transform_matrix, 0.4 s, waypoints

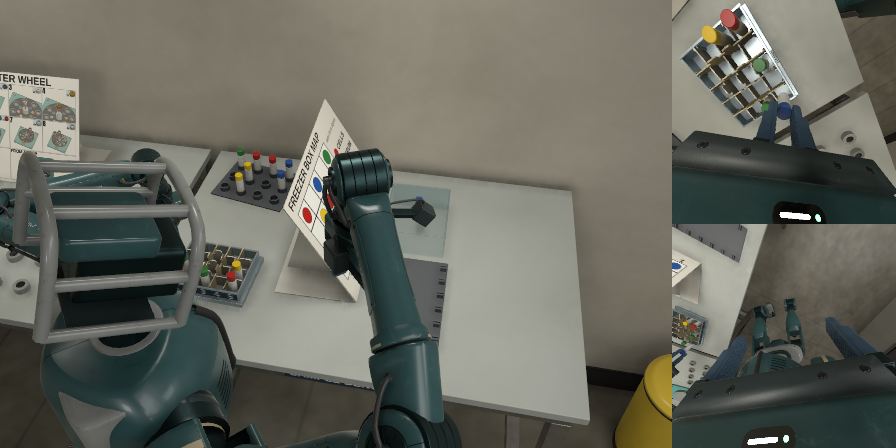R 328 -128 447, 0 0 -100, 0 -100 0, 110. L 169 431 133, 0 -10 -99, -100 -5 0, 19. Base. Camera 37 -637 1122, 33 66 -68, 88 -47 -2
right matrix: 1.000 0.000 0.000 0.328 0.000 -1.000 0.000 -0.128 0.000 0.000 -1.000 0.447; gripper: 0.110
left matrix: 0.047 -0.999 0.000 0.169 -0.993 -0.047 -0.104 0.431 0.104 0.004 -0.995 0.133; gripper: 0.019
base: 0.000 0.000 0.000

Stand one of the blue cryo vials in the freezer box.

left matrix: 0.046 -0.999 0.009 0.169 -0.994 -0.046 -0.096 0.433 0.097 -0.004 -0.995 0.092; gripper: 0.013
